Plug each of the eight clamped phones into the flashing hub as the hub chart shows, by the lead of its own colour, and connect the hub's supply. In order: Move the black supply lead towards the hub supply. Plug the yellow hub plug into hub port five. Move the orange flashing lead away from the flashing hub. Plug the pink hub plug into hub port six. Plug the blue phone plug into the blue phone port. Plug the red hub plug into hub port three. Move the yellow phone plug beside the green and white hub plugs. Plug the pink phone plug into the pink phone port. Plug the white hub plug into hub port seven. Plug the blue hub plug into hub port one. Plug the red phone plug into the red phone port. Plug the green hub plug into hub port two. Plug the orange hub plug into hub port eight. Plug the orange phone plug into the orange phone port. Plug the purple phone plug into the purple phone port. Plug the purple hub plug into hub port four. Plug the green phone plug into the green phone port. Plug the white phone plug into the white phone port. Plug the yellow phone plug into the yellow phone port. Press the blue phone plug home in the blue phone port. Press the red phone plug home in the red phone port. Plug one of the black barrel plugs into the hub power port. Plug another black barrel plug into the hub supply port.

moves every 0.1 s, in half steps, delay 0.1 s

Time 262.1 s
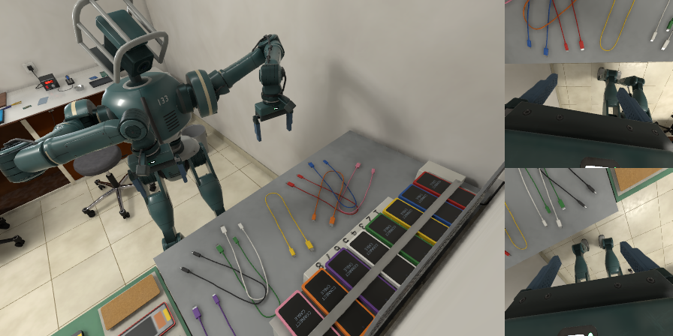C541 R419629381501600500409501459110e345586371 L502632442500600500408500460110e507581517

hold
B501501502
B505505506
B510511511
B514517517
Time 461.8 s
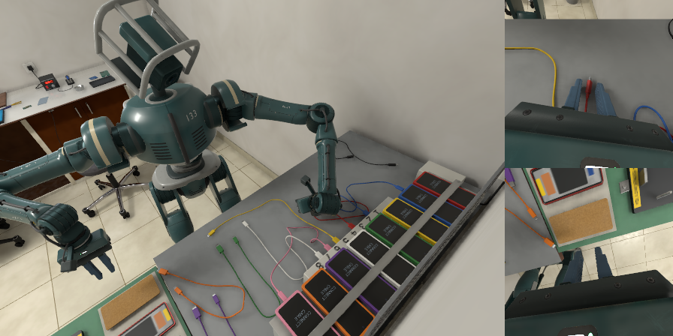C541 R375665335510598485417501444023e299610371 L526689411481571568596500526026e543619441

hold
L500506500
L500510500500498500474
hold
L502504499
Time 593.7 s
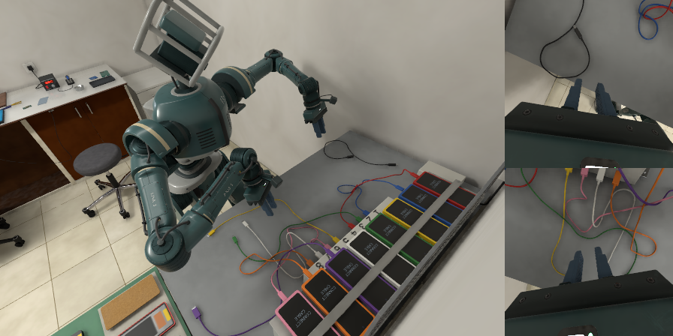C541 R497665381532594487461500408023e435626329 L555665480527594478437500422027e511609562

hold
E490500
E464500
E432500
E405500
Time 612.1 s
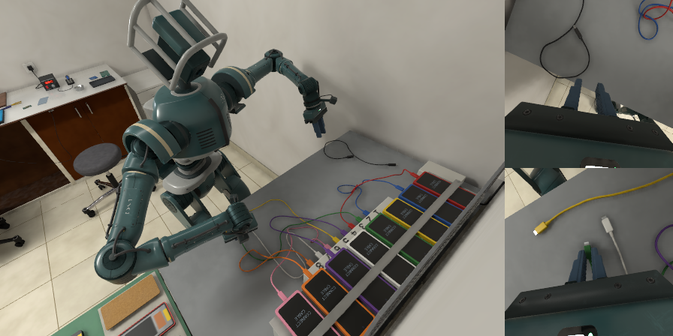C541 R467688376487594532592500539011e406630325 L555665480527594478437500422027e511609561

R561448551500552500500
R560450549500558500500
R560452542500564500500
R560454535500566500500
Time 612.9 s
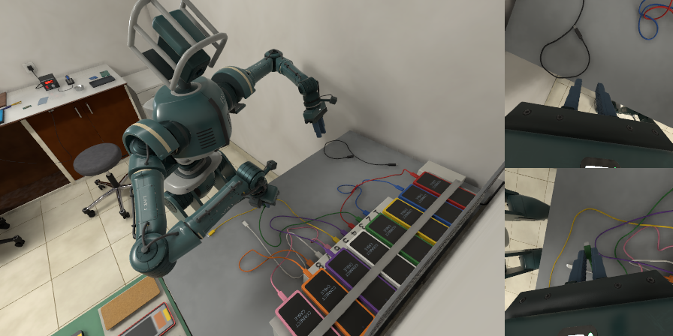C541 R493667392517594530588500452011e427628327 L555665480527594478437500422027e511609561

R564460492500570500500e543478508
R565462489500570500500
R563464488500570500500
R565466487500570500500
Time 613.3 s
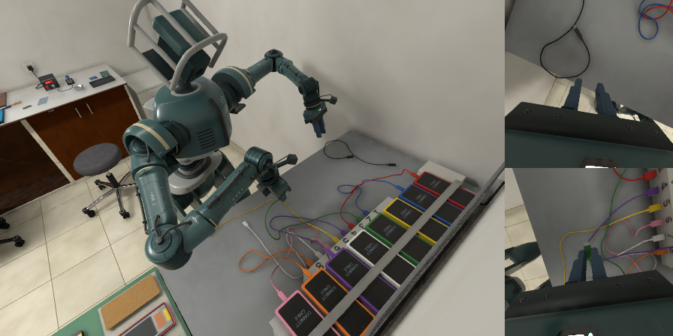C541 R507658390529594518552500415011e437624329 L555665480527594478437500422027e511609561

R568472487500570500500
R571478488498570501500
R574484486498570501500
R576488485499568498500
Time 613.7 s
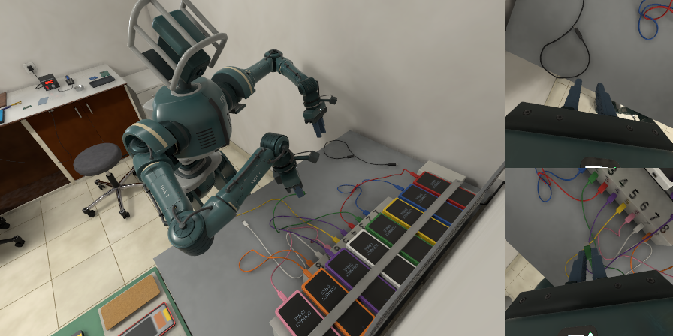C541 R522652387534594501503500400011e449621335 L555665480527594478437500422027e511609561

R578494485499566498500
R582498483499566498500
R586498483499564498500e564478563
R589500483499562498500
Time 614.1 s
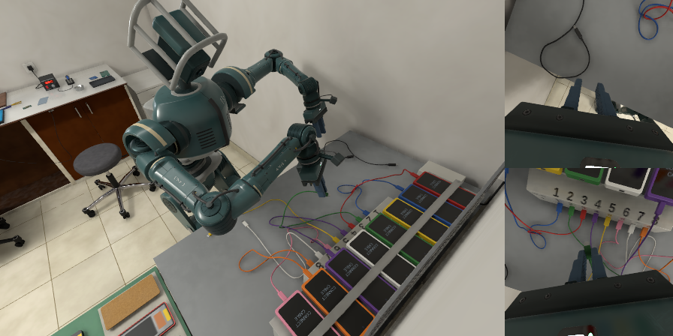C541 R542651383529594483449500414011e467616349 L555665480527594478437500422027e511609561

R590508480499556498500
R589520476499550498500
R575542469499534498500
R554566463501516497500
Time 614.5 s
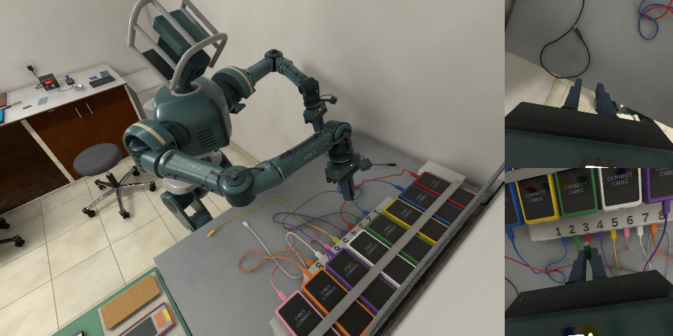C541 R559656379521594473422499437011e478614367 L555665480527594478437500422027e511609561

R537558465501504497500
R523534473
R514512484
R507504488500500500500
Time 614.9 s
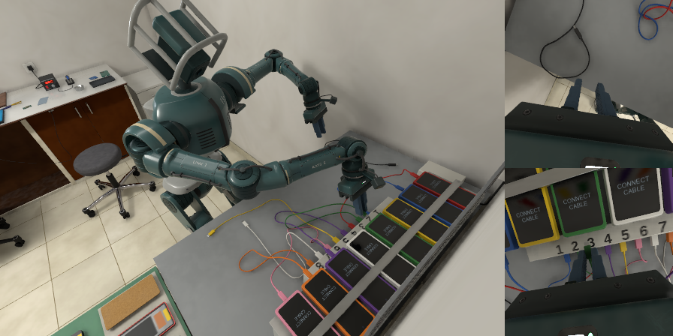C541 R565664373521594473421500439011e480617371 L555665480527594478437500422027e511609561

hold
R502500499
hold
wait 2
R502500499499500498500
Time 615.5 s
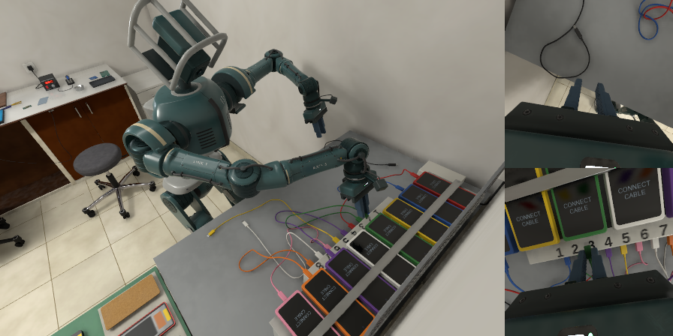C541 R565664372521594473421500439011e480617372 L555665480527594478437500422027e511609562

R506502494497500499500
R506502491497500499500
R506500491
R506498491
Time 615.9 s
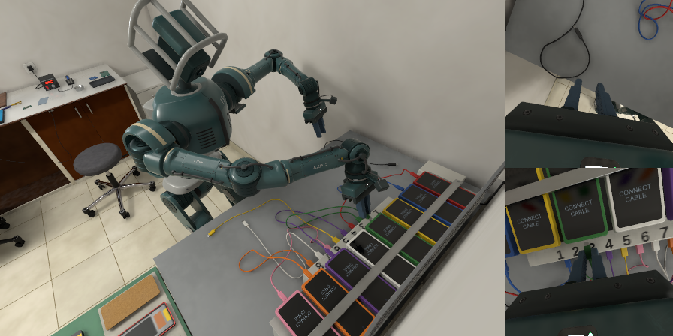C541 R566665371521593472421500439011e481617373 L555665480527594478437500422027e511609562

R506500491
R508500490
R509500487
R511500484
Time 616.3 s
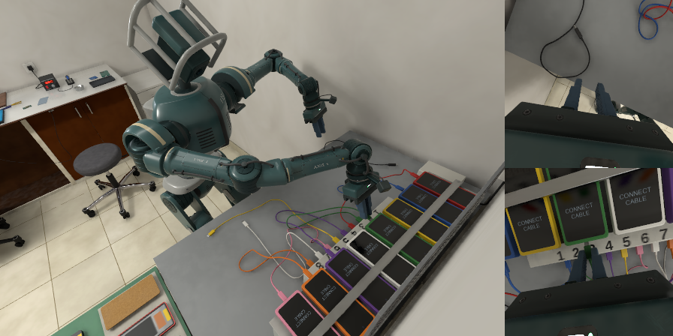C541 R567664370520594472421499439011e481616375 L554665480527594478437500422027e511609562

R514500481
R516500478
R519500478
R511500488
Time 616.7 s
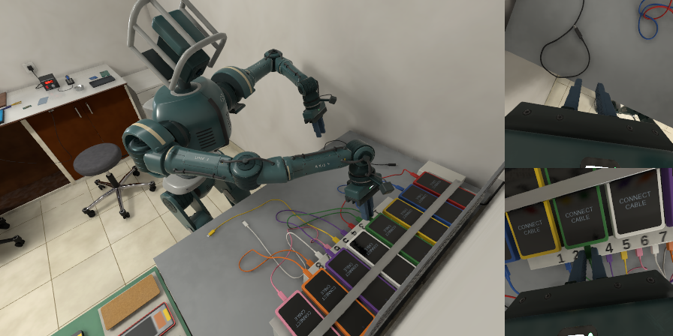C541 R567664369519594473421499439011e482615377 L554665480527594478437500422027e511609562

R508500490
R504500495
R502500499
hold
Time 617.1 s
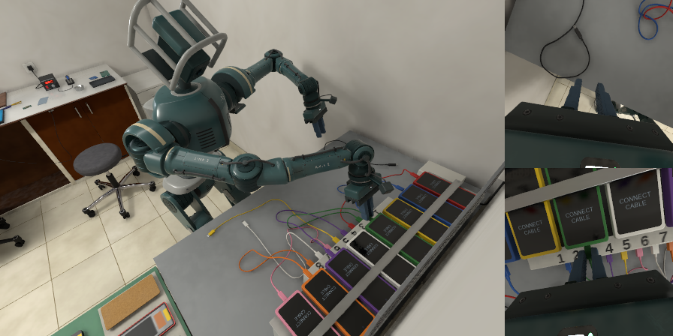C541 R568664369521594472421499439011e482616375 L555665480527594478437500422027e511609561

R502500499
hold
hold
R502500499500500500513
hold
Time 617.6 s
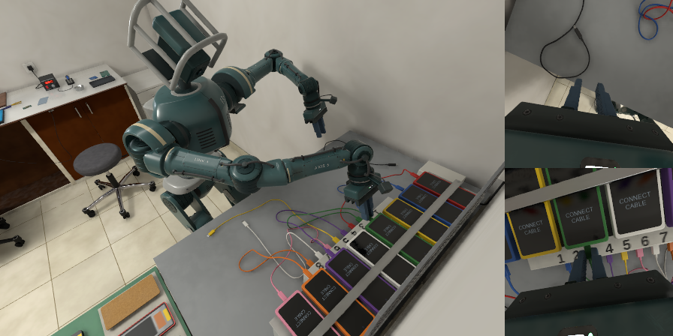C541 R568664369521594472421500439011e481616375 L555665480527594478437500422027e511609561

hold
hold
R498492504
R494476509
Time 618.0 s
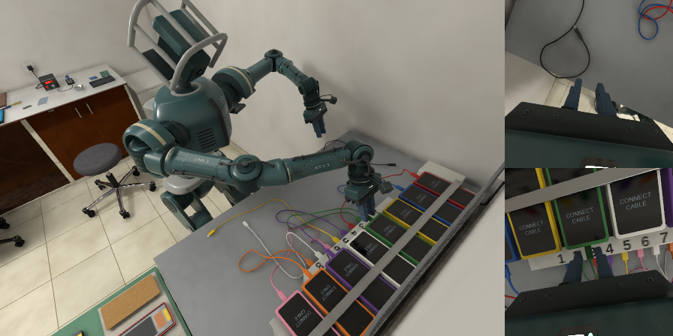C541 R568664369521594472421500439024e481616376 L555665480527594478437500422027e511609562

R484454515502494499500e489480464
R465438520502484499500
R446442520500470500500
R431466518501454502500
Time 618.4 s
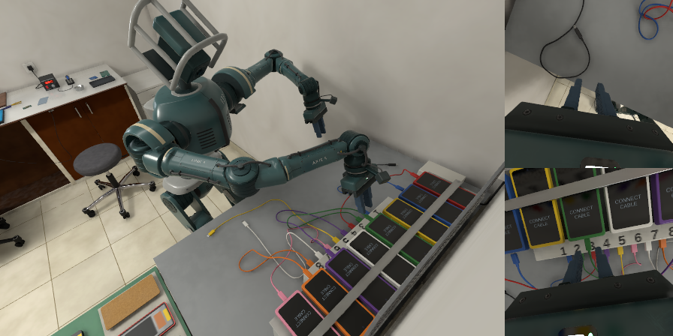C541 R564655372523593473424500435024e479613368 L555665480527594478437500422027e511609562

R420490516501442502500
R416502514501434502500
R419502514501430502500
R423502514501428502500e433512436
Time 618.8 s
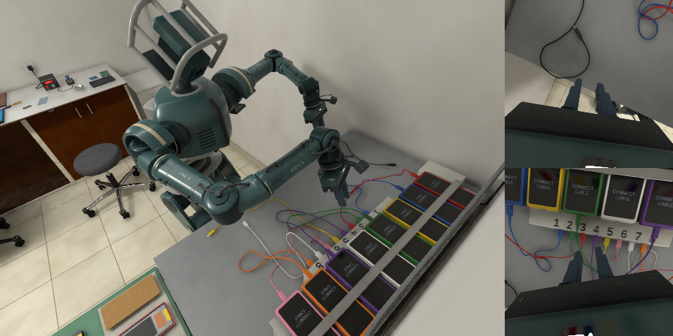C541 R548651375532593484455500411024e466616349 L555665480527594478437500422027e511609562

R426502514501426502500e433508443
R429502512501426502500
R431502511501426502500
R432504513501424502500
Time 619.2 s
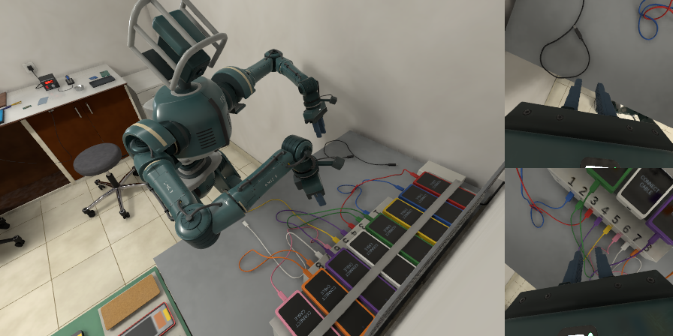C541 R533651378536593503507500400024e452618336 L555665480527594478437500422027e511609562

R435508513501424502500
R435510511500426500500
R435514511500426500500
R438518511500426500500
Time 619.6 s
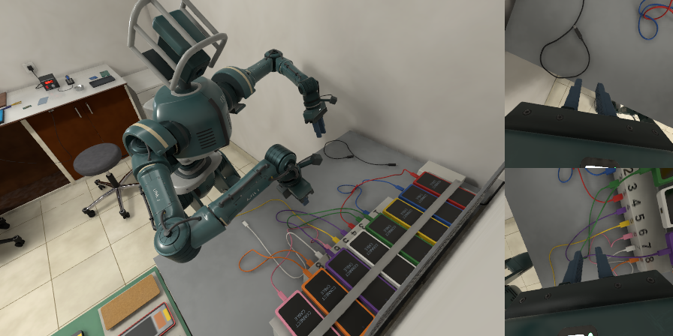C541 R517652381527594522564499423024e439622330 L555665480527594478437500422027e511609562

R438524511499426503500
R440528510499426503500e476510492
R440530510500426500500e480508494
R440532510500426500500
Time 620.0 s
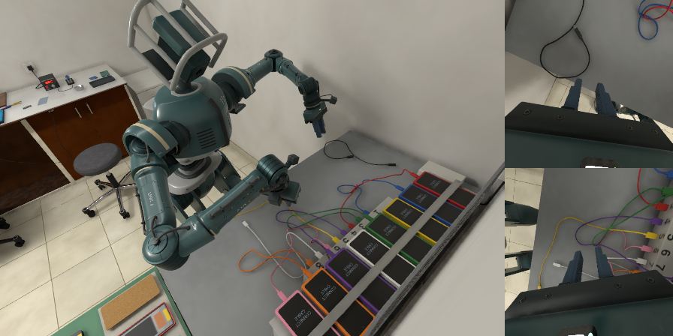C541 R505657383513594532593500462024e435624328 L555665480527594478437500422027e511609562

R438536511500428500500
R435536511500430500500
R431538511500430500500
R431542511500432500500
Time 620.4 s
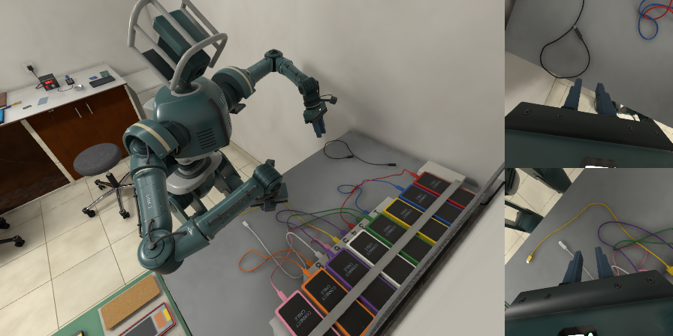C541 R492665385495594534599500515024e431627328 L555665480527594478437500422027e511609562

R431546511500438500500
R435546511500452500500
R446544508500468500500
R466536506501484502500
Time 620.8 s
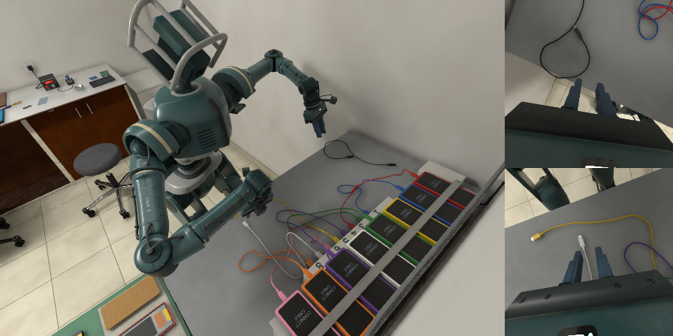C541 R475675388480594528581500559024e426632328 L555665480527594478437500422027e511609562

R483524504
R492514503
R496508500
hold
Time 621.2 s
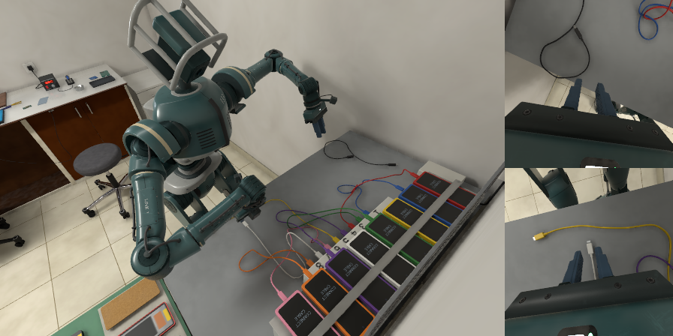C541 R472680388478594527578500562024e424634328 L555665480527594478437500422027e511609562

hold
R501520502499500498500
R502542503e497510502
R499546503
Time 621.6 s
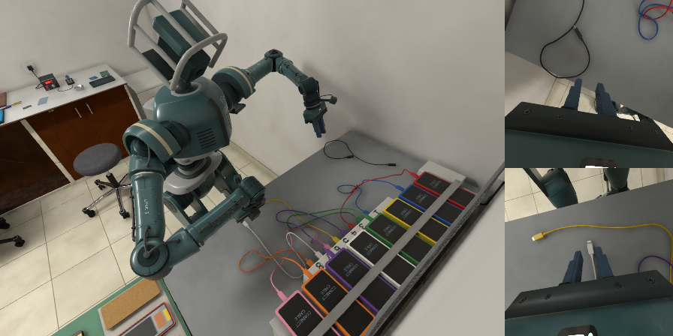C541 R472683388479594527578500562024e424635328 L555665480527594478437500422027e511609562

R500538500
R500528500500502500500
R500520500
R500510500
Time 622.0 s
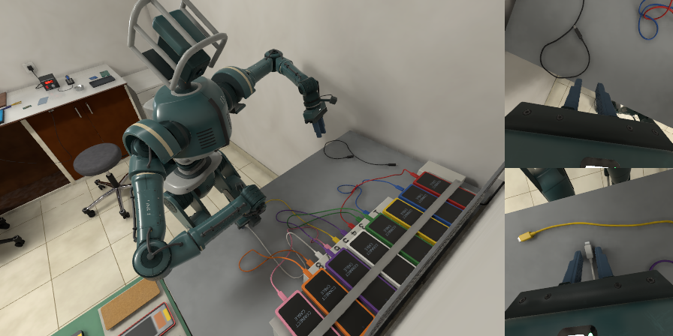C541 R472691389479594527579500562024e423637329 L555665480527594478437500422027e511609562

hold
R500504500500500500476
hold
hold
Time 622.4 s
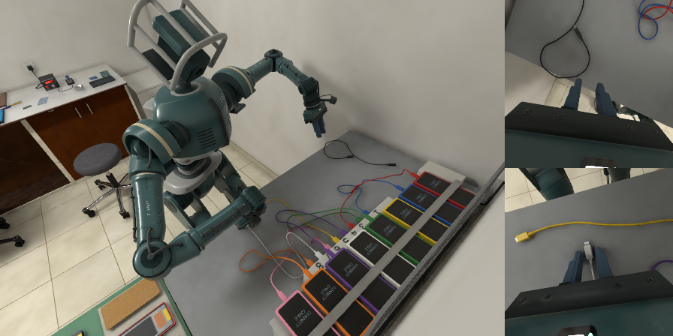C541 R472691389479594527579500562021e423638329 L554665480527594478437500422027e511609562

hold
hold
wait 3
R502484511500502500500
R505462523500508500500
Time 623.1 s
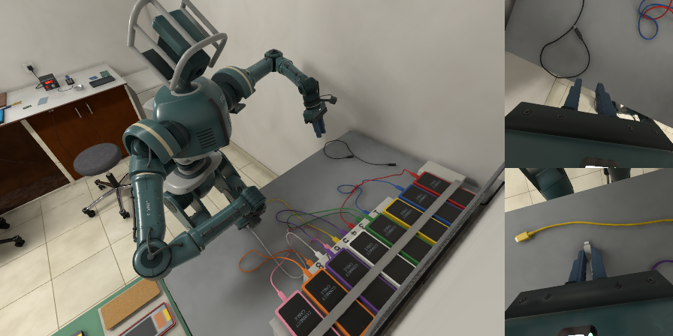C541 R472691388479594527579500562011e423638329 L554665480527594478437500422027e511609562

R509440530500526500500
R518430529500546500500
R529430519500560500500
R540438507501566502500
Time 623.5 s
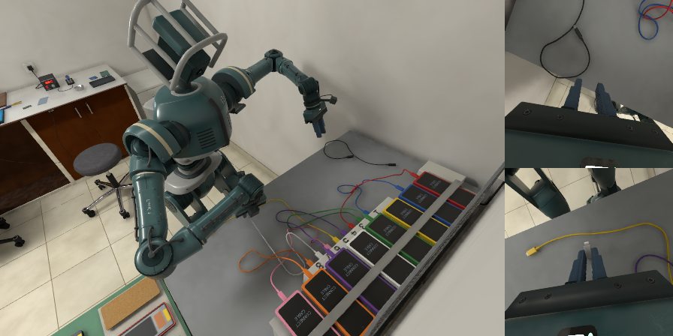C541 R474680394485594530589500546011e426635328 L555665480527594478437500422027e511609562

R549450495501568502500
R554458484500570500500
R555464479500572500500
R553468475500572500500
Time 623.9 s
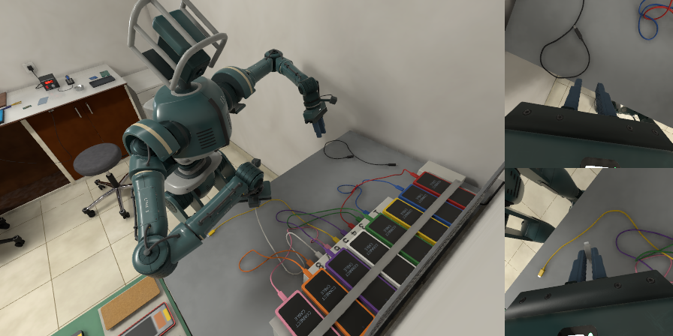C541 R485667393504594534599500490011e427631327 L555665480527594478437500422027e511609562

R551472476500572500500e508478497
R551474476498572501500e513480499
R551474476498574501500
R550472478500574500500
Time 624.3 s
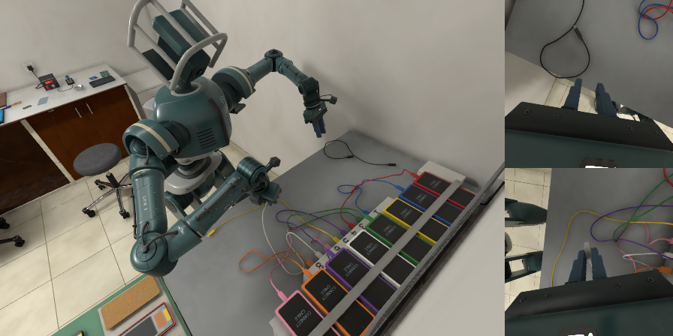C541 R495662388518594528584500446011e428627327 L555665480527594478437500422027e511608562

R550472478500574500500
R551474476499574498500
R553478475499574498500
R553480475500572500500
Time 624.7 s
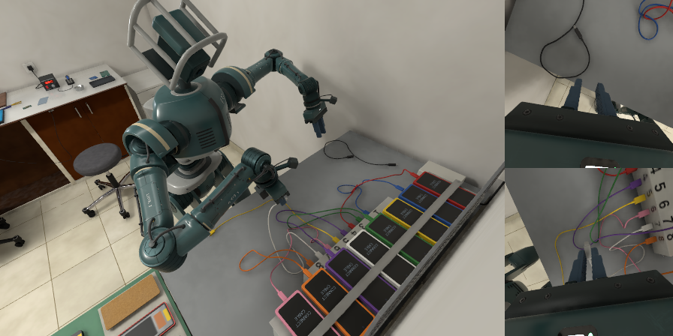C541 R506656383531594515543500410011e434625328 L555665480527594478437500422027e511608562

R555482474500572500500
R558484475500572500500
R559488474500572500500
R563492472499572498500
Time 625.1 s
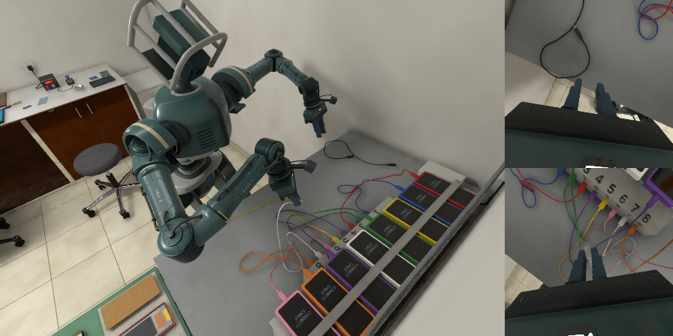C541 R520652377533594495484501401011e448622334 L555665480527594478437500422027e511608561

R566496470499570498500e556484535
R569502467499568498500e556484540
R572512464500564500500e555492545
R572526461500558500500e553498549
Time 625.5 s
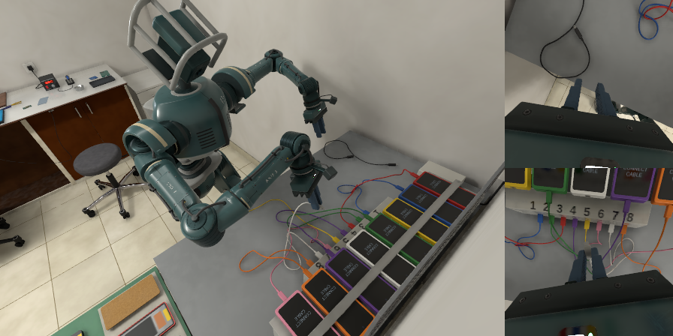C541 R534651370527594479437500422011e460619343 L555665480527594478437500422027e511609561

R561550458499536498500e532512534
R545568459499514498500e515520519
R529554467499504498500
R520526475
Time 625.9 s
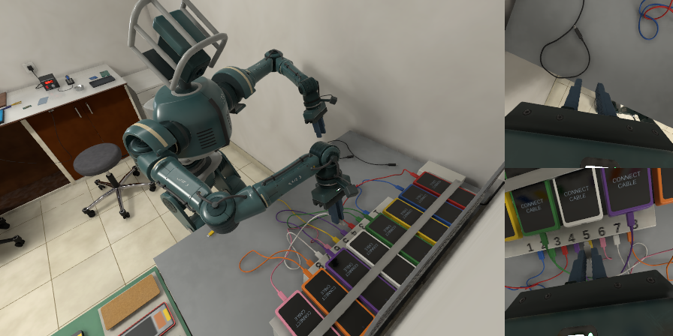C541 R546662362520594473420500439011e466622349 L555665480527594478437500422027e511609562

R512510485
R506504491
hold
hold
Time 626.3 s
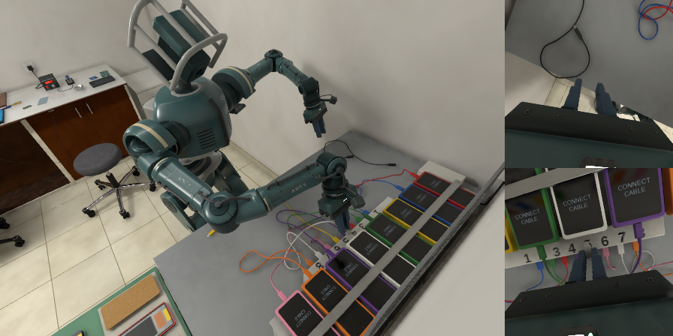C541 R548664359521594472421500439011e466622349 L555665480527594478437500422027e511609562

hold
R501500497
R503500493
R503500491
R506500491
